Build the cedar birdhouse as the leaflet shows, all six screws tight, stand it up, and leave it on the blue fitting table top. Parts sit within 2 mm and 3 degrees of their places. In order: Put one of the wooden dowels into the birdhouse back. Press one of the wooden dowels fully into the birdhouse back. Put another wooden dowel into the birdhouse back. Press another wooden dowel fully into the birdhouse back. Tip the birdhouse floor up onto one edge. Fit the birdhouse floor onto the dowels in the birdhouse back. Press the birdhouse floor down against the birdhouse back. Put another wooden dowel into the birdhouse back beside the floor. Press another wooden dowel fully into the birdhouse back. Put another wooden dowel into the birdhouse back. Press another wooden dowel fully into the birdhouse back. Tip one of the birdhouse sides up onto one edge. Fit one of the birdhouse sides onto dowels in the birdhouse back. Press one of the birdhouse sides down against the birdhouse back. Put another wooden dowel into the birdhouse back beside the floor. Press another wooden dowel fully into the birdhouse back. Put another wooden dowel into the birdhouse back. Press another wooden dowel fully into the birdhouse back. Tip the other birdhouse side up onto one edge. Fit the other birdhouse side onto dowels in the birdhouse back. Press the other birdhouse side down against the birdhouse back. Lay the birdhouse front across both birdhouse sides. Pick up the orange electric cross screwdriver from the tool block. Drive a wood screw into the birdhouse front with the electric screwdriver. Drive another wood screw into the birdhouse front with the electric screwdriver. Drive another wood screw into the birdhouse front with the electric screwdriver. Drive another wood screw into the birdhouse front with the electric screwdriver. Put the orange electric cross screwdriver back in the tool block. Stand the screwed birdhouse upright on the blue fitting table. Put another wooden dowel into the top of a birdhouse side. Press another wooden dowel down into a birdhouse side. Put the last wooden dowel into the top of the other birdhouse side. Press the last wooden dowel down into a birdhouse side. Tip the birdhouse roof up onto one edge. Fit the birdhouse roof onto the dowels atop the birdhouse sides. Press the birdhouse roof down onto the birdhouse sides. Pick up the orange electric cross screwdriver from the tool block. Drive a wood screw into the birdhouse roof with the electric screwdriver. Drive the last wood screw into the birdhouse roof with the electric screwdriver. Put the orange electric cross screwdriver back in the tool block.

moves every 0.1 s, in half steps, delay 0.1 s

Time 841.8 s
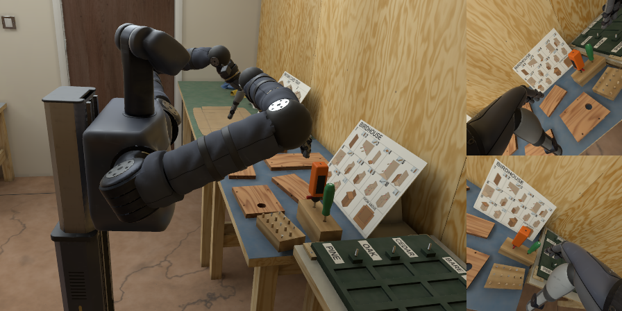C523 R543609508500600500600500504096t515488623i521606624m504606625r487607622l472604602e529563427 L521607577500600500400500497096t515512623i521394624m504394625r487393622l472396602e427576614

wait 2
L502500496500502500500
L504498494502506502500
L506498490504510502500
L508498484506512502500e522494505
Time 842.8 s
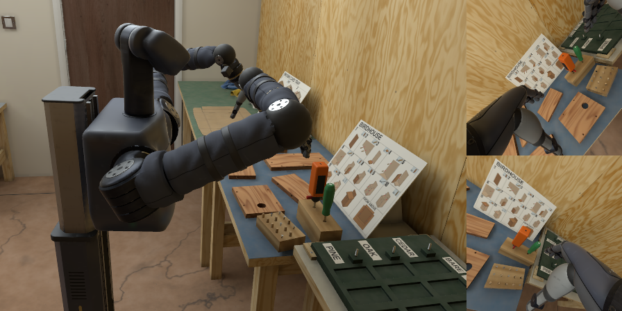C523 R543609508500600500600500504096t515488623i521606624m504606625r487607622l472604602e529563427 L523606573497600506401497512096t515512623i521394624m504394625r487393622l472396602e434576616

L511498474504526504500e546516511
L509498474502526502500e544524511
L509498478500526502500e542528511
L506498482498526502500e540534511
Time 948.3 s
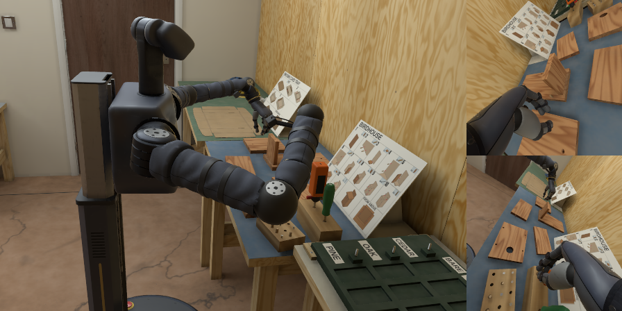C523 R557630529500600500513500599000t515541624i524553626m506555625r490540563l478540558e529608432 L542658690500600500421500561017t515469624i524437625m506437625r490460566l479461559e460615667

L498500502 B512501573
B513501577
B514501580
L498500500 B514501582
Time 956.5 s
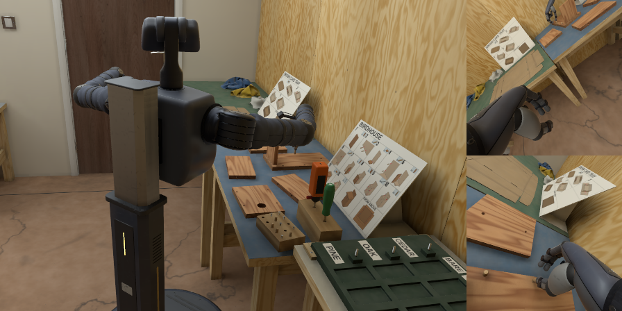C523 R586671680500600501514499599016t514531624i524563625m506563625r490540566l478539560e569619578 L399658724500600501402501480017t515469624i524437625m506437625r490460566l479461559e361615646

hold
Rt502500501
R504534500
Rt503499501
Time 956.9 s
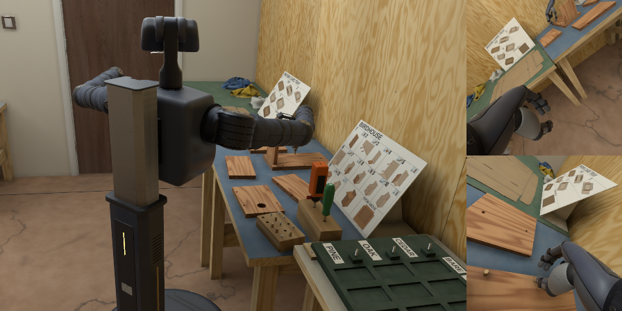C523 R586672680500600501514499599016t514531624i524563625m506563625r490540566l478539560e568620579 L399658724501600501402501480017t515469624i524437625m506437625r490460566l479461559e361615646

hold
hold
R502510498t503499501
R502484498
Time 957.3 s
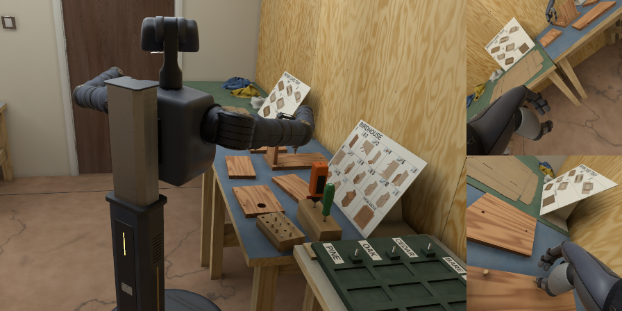C523 R586672680500600500514500599016t514531624i524563625m506563625r490540566l478539560e568620579 L399658724501600501402501480017t515469624i524437625m506437625r490460566l479461559e361615646

R502460502
R500446500t500499500
R498460496t499500500e510476496
Rt498501500
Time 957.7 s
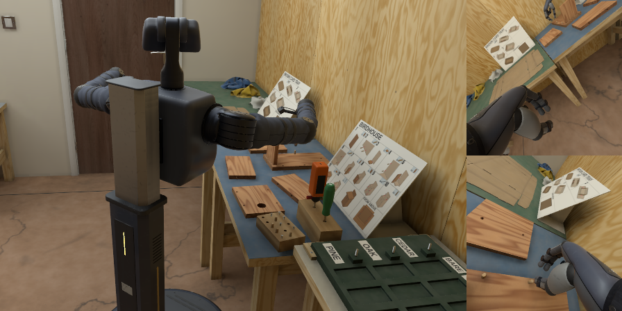C523 R586665680500600500514500599018t517530625i524563625m506563625r490540566l478539560e570617578 L399658724500600500402500480017t515469624i524437625m506437625r490460566l479461559e361615646

hold
hold
hold
Lt514494500i501487502m500495502r500500501
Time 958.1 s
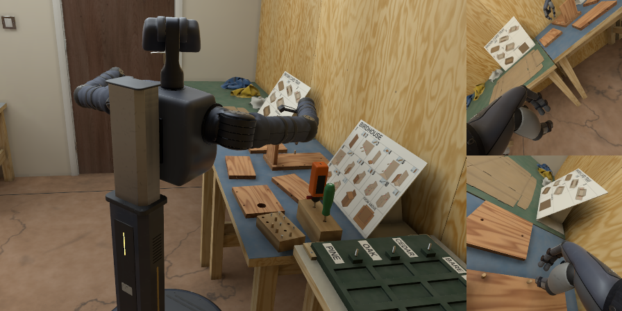C523 R586664680500600500514500599017t515531625i524563625m506563625r490540566l478539560e571615577 L400658725500600500402500480017t515469624i524437625m506437625r490460566l479461559e361615646

Lt538478491i503463499m501471506r499500517l501502505
Lt549460477i503438486m500440498r496474548l497493529
Lt536447462i502436472m498429484r491422546l487459544
R500500500 Lt504446456m497442474r493402516l477425525
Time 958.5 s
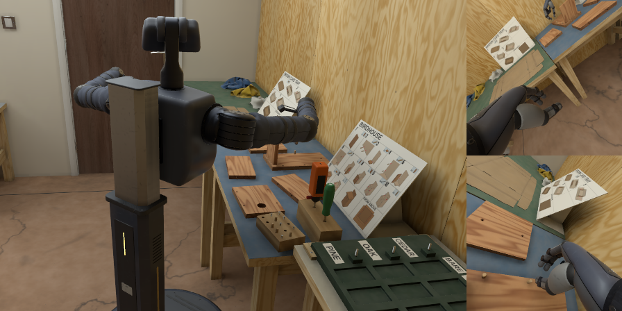C523 R586664680500600500514500599017t515531625i524563625m506563625r490540566l478539560e571615577 L400658725500600500402500480036t561442611i527388620m507393629r488451602l481459578e361615646

Lt489464471i500482484r496423484l483428500
Lt491486488i499498498m499493494r501474487l494464490
Lt497500501i496512511m500507506r501496497l500489492
Lt498514510i490540526m499545520r501521513l501506503
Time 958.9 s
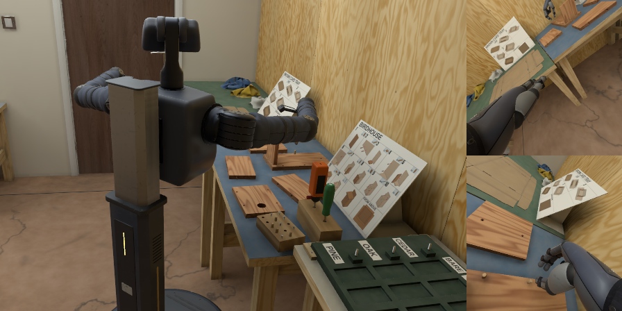C523 R586664680500600500514500599017t515531625i524563625m506563625r490540566l478539560e571615577 L399658724500600500402500480027t559398575i526360601m504352608r483362604l459386594e361615646

Lt490527513i491570525m500588502r504570509l507538511
Lt478539508i496577512m502591464r506593475l516571491
Lt468544497i499549501m503557453r506570450l516565467
Lt476532493r503528454l519532457
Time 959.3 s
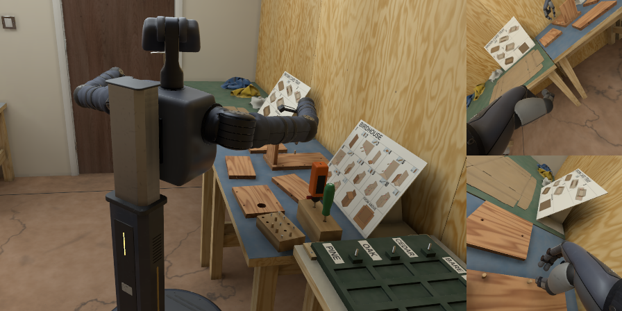C523 R586664680500600500514500599017t515531625i524563625m506563625r490540566l478539560e571615577 L399658725500600500402500480000t542430589i517440628m505450598r488449601l463447596e361615646

Lt486517494i500504499
Lt492506496i500502500m500501494r500500494
Ri500501500 Lt497501497m500500495l500500497
Rt515506499i501513502m500505502r500500501 Lm500500496l500500499
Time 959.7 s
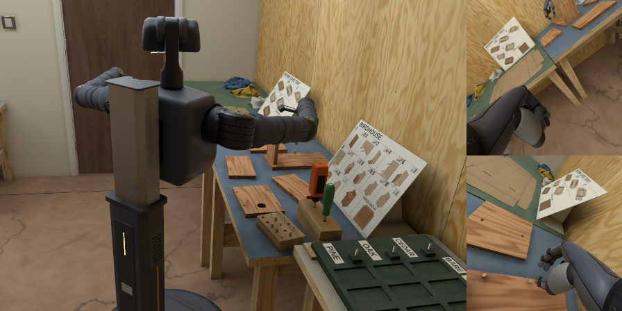C523 R586664680500600500514500599017t515531625i524563625m506563625r490540566l478539560e571615577 L399658725500600500402500480000t523455582i517451625m506457577r490460567l478461560e361615646

Rt539522491i503540498m501528505r499500517l500500504 Lt499501499
Rt549540476i503560487m500558499r496527548l497508530 Li500501500
Rt535553462i501560475m498571484r493579546l487544544
Rt503554456i500541474m497559474r493598516l480578523 Li500501500
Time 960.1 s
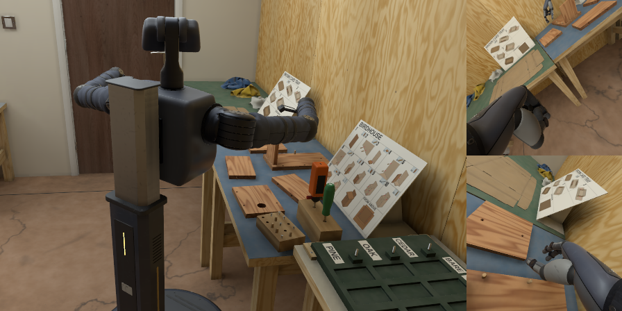C523 R586664680500600500514500599035t561559611i527612620m507606630r488549602l480541579e570615577 L399658724500600500402500480000t521456581i517452625m506456575r490460566l478461560e361615646

Rt493534471i500521482m498534477r496577484l484570499
Rt490515488i500505495m499510492r500525487l494533489
Rt495501501i497493508m500492506r500504497l499509493 Li500499500
Rt496487509i491462526m499454521r501480512l500495503
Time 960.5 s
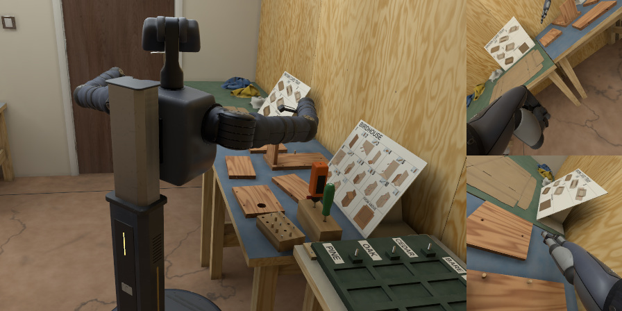C523 R586664680500600500514500599029t560601576i527641600m504650606r483638604l460614593e570615577 L399658725500600500402500480000t521456580i517453624m506456575r490460566l478461560e361615646

Rt490473512i491430527m500411503r504431510l506464511 Li500499500
Rt479461508i495422516m502409465r507407476l515430493
Rt468456496i499443501m503442453r506428451l516434466 Li500498501
Rt476471493i500472496r503471453l506462460 Li500498501
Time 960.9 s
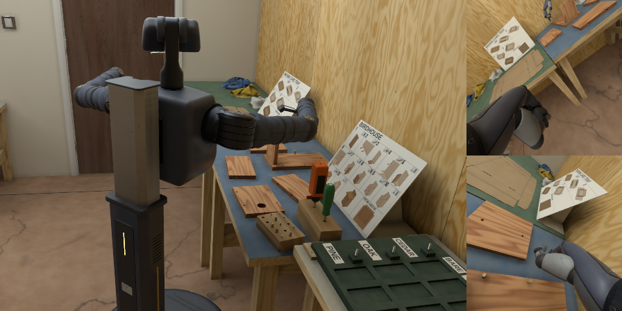C523 R586664680500600500514500599000t542570588i517566629m505550598r488552601l473560597e571615577 L399658725500600500402500480000t521456580i518454624m506456575r490460566l478461560e361615646

Rt486483495l504491475
Rt494494498i500497499m500499494r500500493l504500491
R498496498500498500500t498498499i501497499m500500495l501500495 L504500498
R494482492500492500500t498498499i500498499m500501496 L522502491498498500500
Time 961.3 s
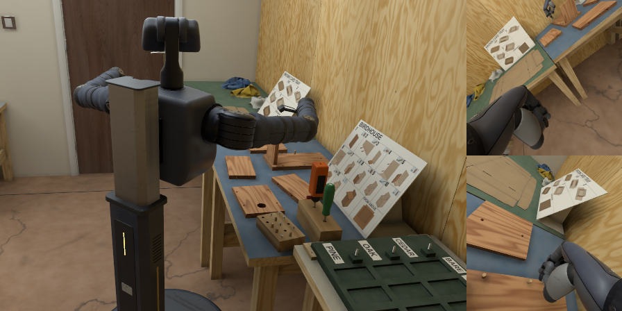C523 R586664680500600500514500599000t523546582i517550625m506543577r490540566l477538562e571615577 L400658724500600500402500480000t521456580i518452625m506456575r490460566l478461560e361615646

R488464484500484500500 L544504479496494502500
R483444474502474500500t498499499i500499500 L571506468494490504500
R475430467502466500500i500498500 L589508460494488504500
R475424463502464500500i500499500 L599510456492488504500
